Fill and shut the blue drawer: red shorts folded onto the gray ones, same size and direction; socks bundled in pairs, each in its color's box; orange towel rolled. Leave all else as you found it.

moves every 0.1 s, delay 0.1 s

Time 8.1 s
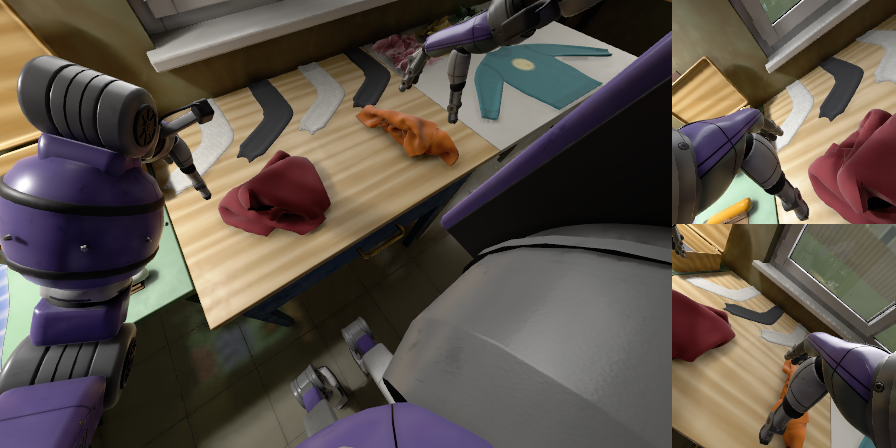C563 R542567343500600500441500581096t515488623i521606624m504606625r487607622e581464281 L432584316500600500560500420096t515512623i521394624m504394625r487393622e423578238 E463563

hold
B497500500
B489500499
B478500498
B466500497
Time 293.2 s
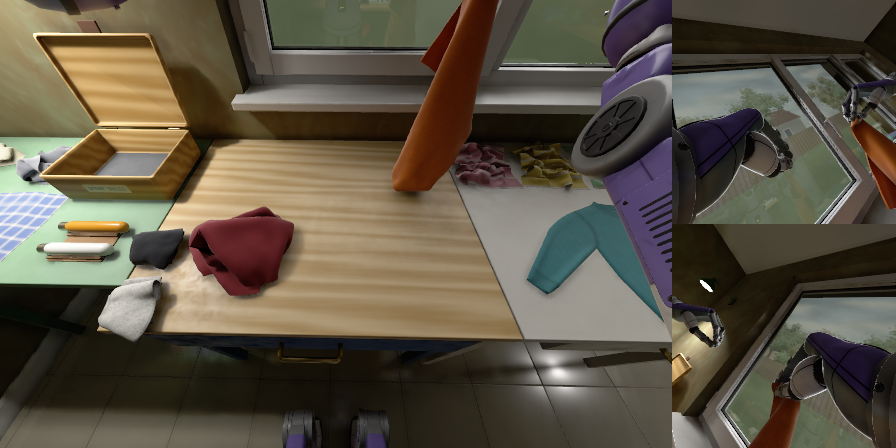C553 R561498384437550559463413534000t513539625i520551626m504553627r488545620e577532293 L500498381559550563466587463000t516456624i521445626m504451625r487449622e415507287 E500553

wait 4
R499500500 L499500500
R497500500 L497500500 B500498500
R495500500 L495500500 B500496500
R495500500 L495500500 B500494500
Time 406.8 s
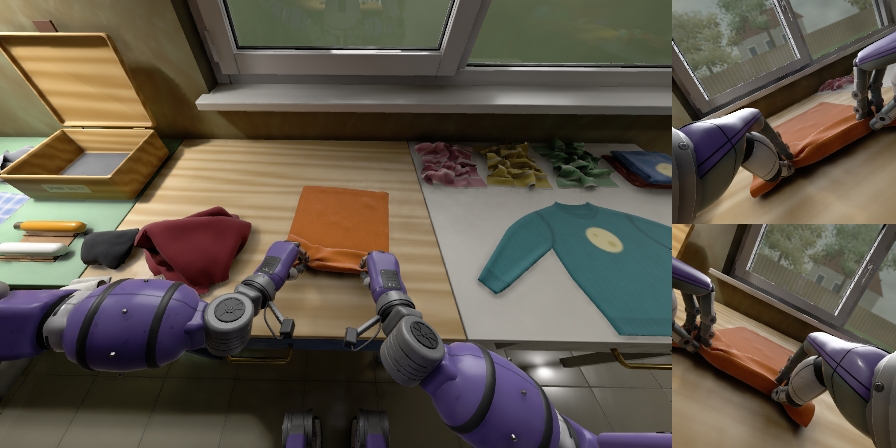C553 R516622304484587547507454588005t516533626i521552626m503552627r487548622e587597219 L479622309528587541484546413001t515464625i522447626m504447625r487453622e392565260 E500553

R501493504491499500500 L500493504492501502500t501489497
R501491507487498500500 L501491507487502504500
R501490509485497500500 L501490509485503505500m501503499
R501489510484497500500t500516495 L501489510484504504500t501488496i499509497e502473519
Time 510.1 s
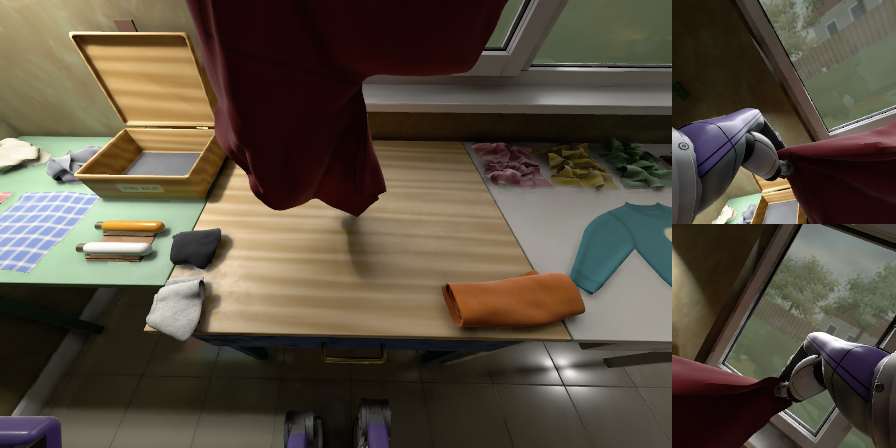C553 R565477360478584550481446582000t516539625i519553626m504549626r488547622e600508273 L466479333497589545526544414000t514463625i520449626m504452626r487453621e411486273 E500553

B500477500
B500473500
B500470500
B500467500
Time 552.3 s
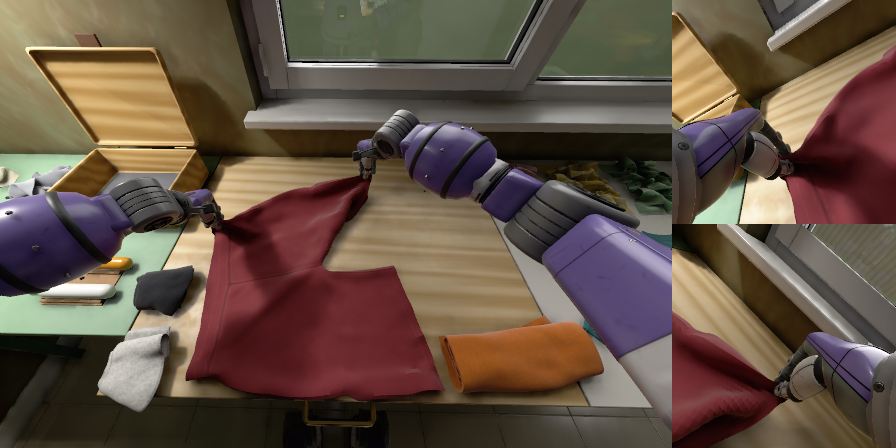C553 R521609374502600507475493597000t515539625i521552626m503552626r487548622e572560288 L423615334505600504522503403000t515463625i523449626m503450626r487453622e381553250 E500553

R502470490501492496500 L501488495501495493500
R502471489501492496500e515484500 L502488494501495493500
R503472489502493496500 L501488493500495493500
R502473488502496496500 L501489493500498494500
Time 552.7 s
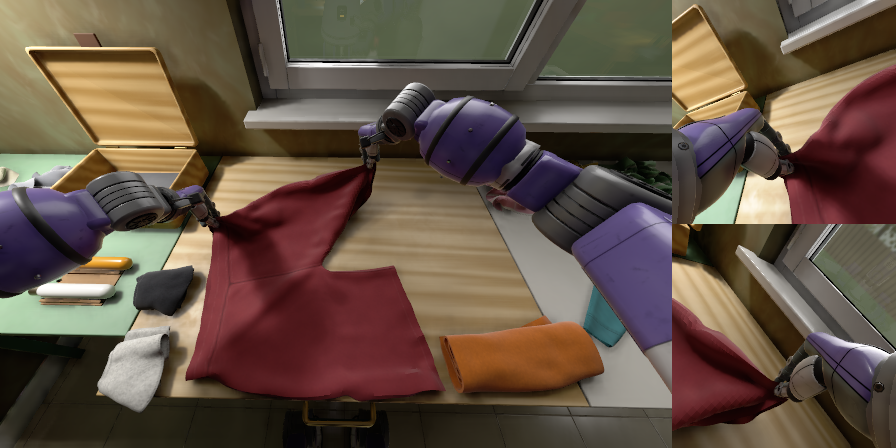C553 R522595370507599510464493593000t515539625i521552626m503552626r487548622e578554288 L424610332515599506530501405000t515462625i523449626m503450626r487453622e379550246 E500553

R502473487501499497500 L502489493500501495500
R502474485501501497500 L501490493499502496500
R503474483502502497500 L501489492499503496500
R503475482502503497500 L502489491499504496500
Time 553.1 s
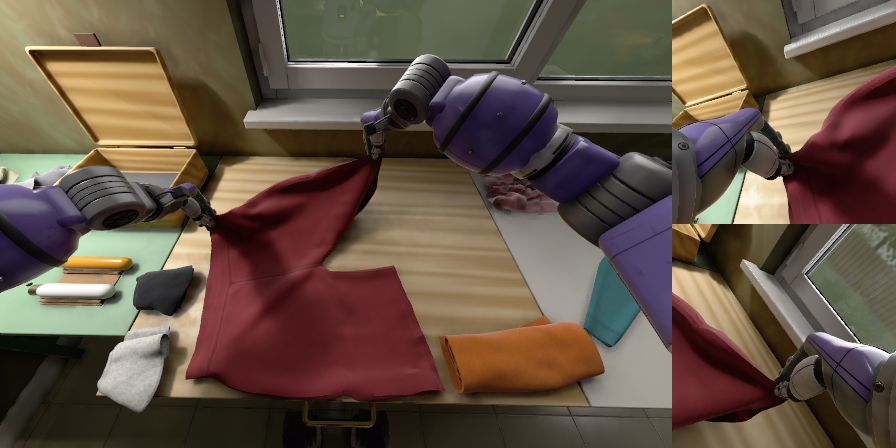C553 R523584364512598513462492592000t515539625i521552626m503552626r487548622e583549287 L425605329522597505529498404000t515462625i523449626m503450626r487453622e377546243 E500553

R503476481501503497500 L502490491500504496500
R503478479501503496500 L502490490500503496500
R503477477502503496500 L501490489499503496500
R503477476502503497500e508487498 L502491489499503496500
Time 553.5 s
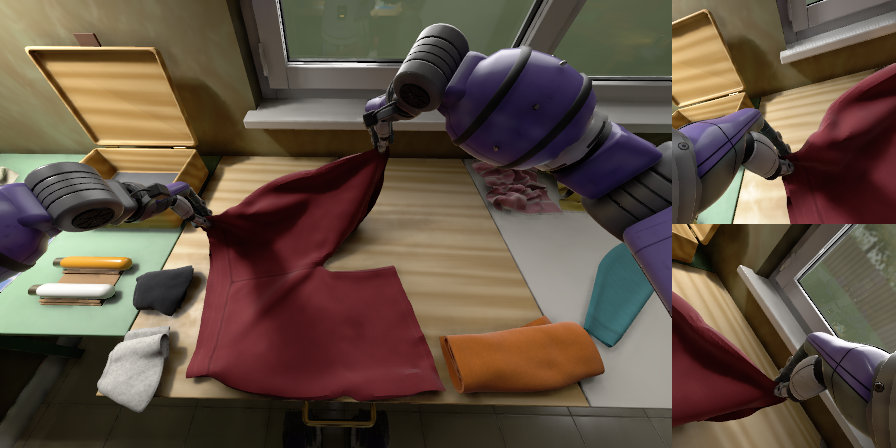C553 R524573355518597516466491594000t515539625i521552626m503552626r487548622e587546286 L426601324528596503524496403000t515462625i523449626m503450626r487453622e375541239 E500553

R502479476501502497500 L502491489499503496500
R502484480501502497500 L501493490499502496500
R502489486 L501495493500502497500
R501494493500501499500 L500498496
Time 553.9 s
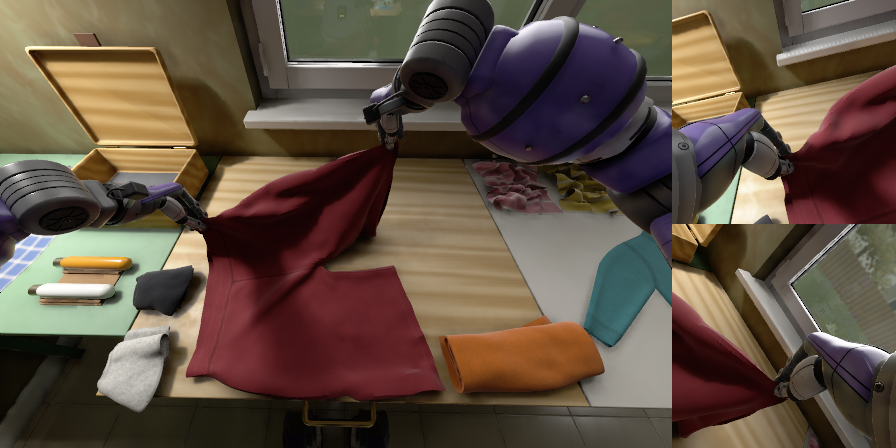C553 R526565346522596518469489594000t515539625i521552626m503552626r487548622e590541285 L427597320534594501520494402000t515462625i523449626m503450626r487453622e373537234 E500553

hold
L500500500
R500500500
hold
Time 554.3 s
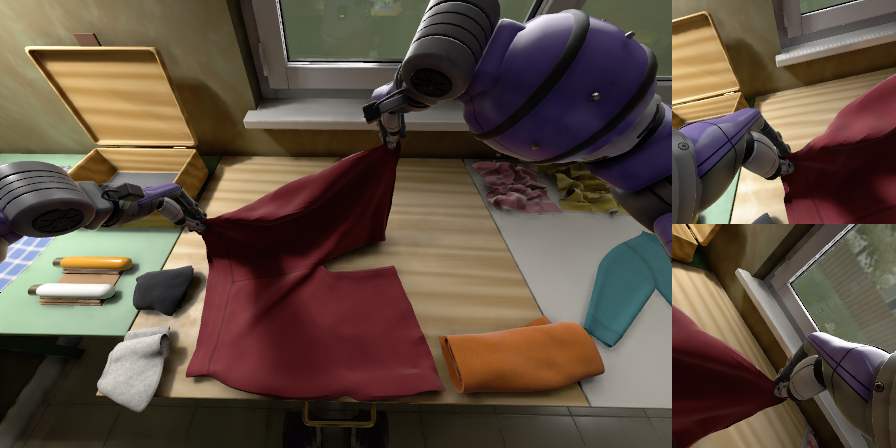C553 R526564344523596518469490595000t515539625i521552626m503552626r487548622e590540285 L427597319534594501519494402000t515462625i523449626m503450626r487453622e373536233 E500553

hold
hold
R500499500
hold
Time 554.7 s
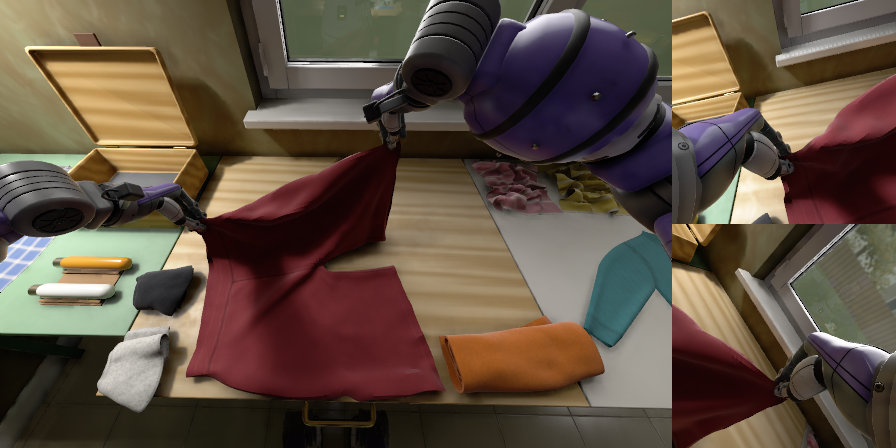C553 R526564344523596518469490595000t515539625i521552626m503552626r487548622e590540285 L427597319534594501520494402000t515462625i523449626m503450626r487453622e373536233 E500553

hold
hold
hold
hold
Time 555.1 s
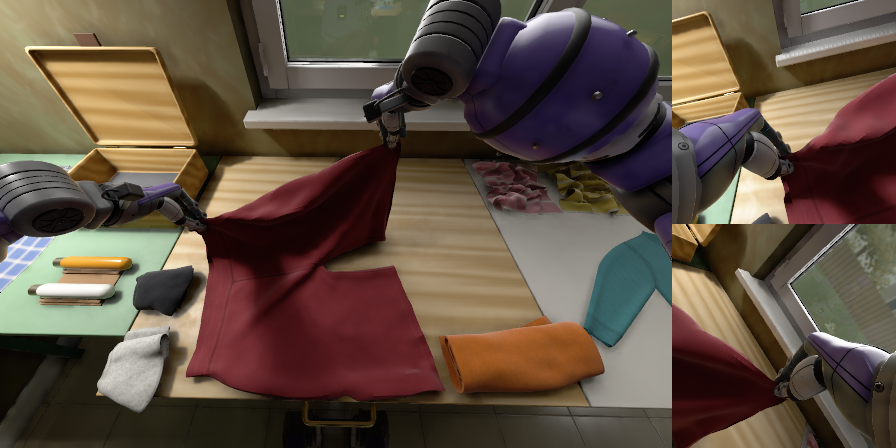C553 R526564344523596518469490595000t515539625i521552626m503552626r487548622e590540285 L427597319534594501520494402000t515462625i523449626m503450626r487453622e373536233 E500553

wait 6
B498499500
B489497500
B475495500
R501498496 B461493500
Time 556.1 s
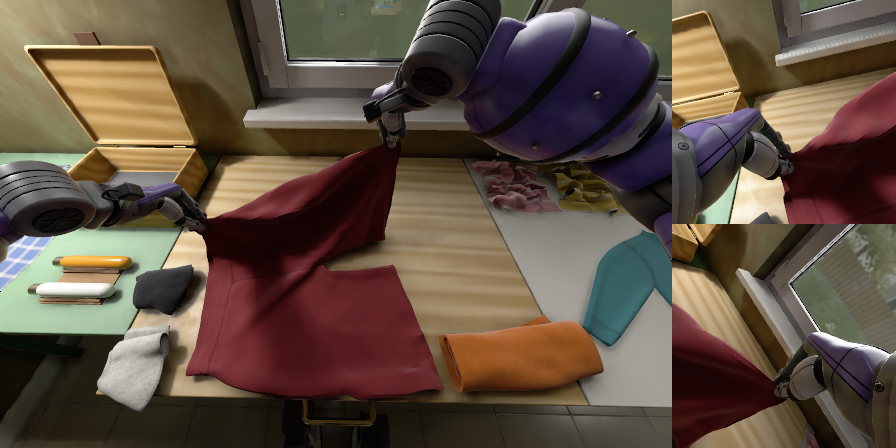C553 R526564344523596517469490595000t515539625i521552626m503552626r487548622e590540284 L427597319534594500519493402000t515462625i523449626m503450626r487453622e373536232 E500553

B450490500
B445489500
B444489500
B449490500
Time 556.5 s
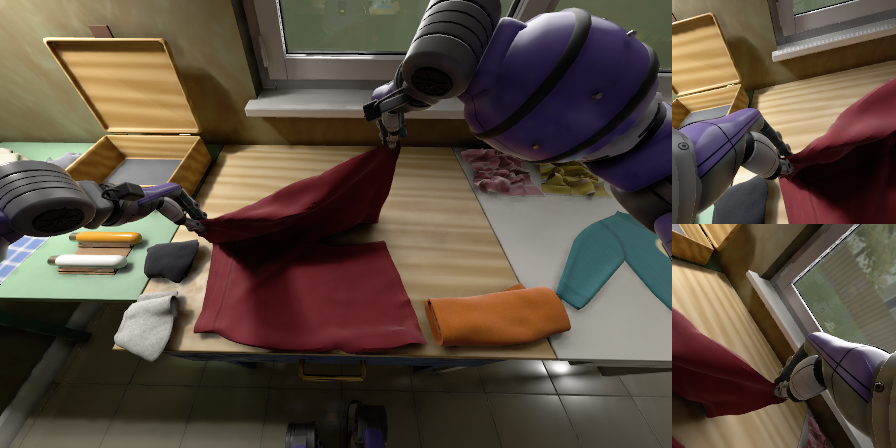C553 R526564344523596518469490595000t515539625i521552626m503552626r487548622e590540285 L427597319534594501519494402000t515462625i523449626m503450626r487453622e373536233 E500553

B458491500
B471494500
B487497500
hold
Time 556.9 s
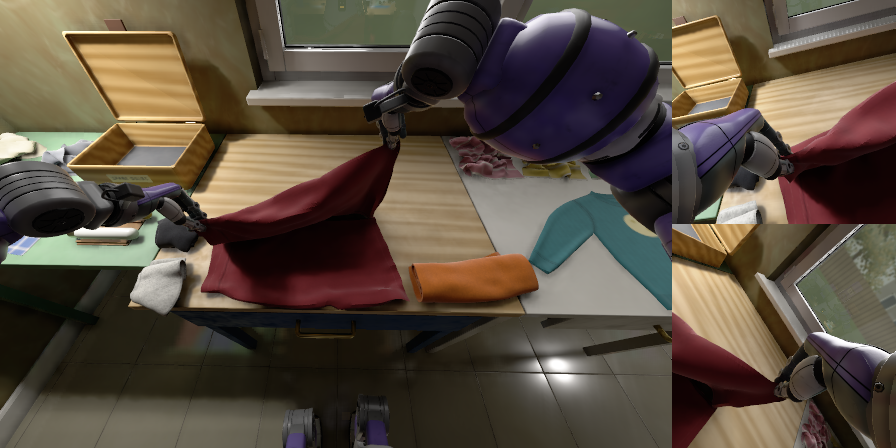C553 R526564345523596518469489595000t515539625i521552626m503552626r487548622e590541286 L427596319534594501520494402000t515462625i523449626m503450626r487453622e373536234 E500553

hold
hold
hold
hold
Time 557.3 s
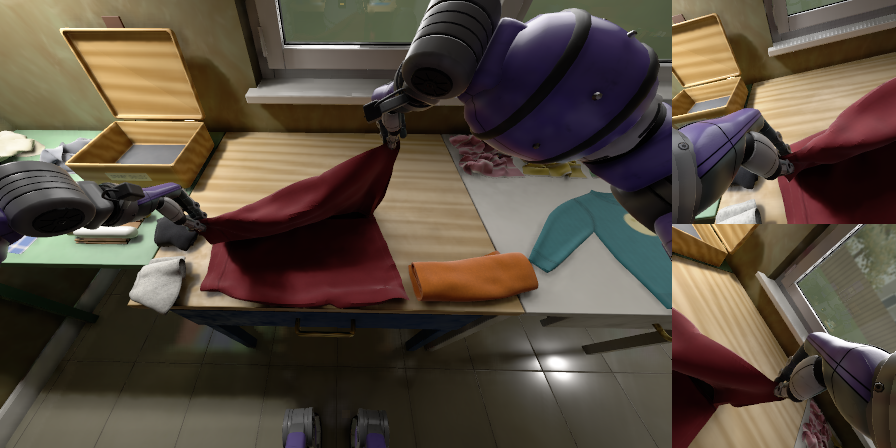C553 R526564344523596518469490595000t515539625i521552626m503552626r487548622e590540285 L427597319534594501520493402000t515462625i523449626m503450626r487453622e373536233 E500553

hold
hold
hold
hold
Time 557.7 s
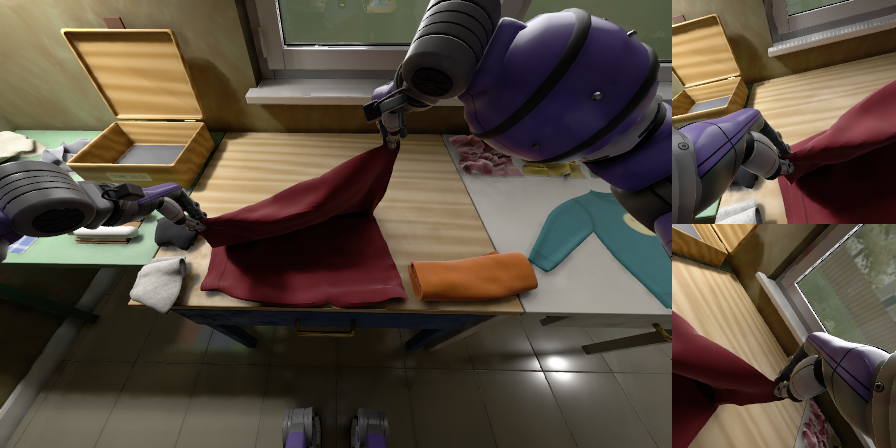C553 R526564344523596518469490595000t515539625i521552626m503552626r487548622e590540285 L427597319534594501520494402000t515462625i523449626m503450626r487453622e373536233 E500553

hold
hold
hold
hold
